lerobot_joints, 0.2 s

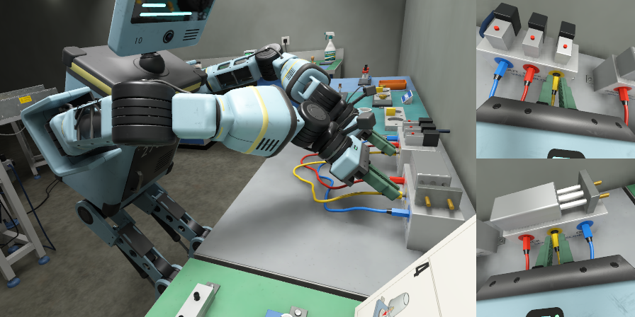R joints 138 21 -117 78 -124 50 79, 762 -138 59, 79 -2 -62, -2 -100 1, 13. L joints 137 12 -116 72 -124 50 81, 767 72 59, 80 -1 -60, -1 -100 1, 13. Torso joints 321. Base. Camera 708 -688 374, -40 82 -41, 91 39 -11
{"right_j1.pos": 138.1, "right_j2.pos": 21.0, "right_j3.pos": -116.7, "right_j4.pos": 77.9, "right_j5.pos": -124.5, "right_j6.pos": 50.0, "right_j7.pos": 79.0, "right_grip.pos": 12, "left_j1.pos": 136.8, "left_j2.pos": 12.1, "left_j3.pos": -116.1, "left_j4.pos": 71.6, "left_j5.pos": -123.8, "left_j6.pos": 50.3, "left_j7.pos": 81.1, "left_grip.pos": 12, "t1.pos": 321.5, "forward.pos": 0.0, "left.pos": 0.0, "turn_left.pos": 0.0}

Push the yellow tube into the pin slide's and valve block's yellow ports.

{"right_j1.pos": 137.0, "right_j2.pos": 19.0, "right_j3.pos": -117.1, "right_j4.pos": 73.1, "right_j5.pos": -123.2, "right_j6.pos": 48.2, "right_j7.pos": 76.9, "right_grip.pos": 0, "left_j1.pos": 135.2, "left_j2.pos": 10.3, "left_j3.pos": -115.8, "left_j4.pos": 66.3, "left_j5.pos": -122.6, "left_j6.pos": 48.4, "left_j7.pos": 78.2, "left_grip.pos": 0, "t1.pos": 321.6, "forward.pos": -0.4, "left.pos": 0.0, "turn_left.pos": 0.0}
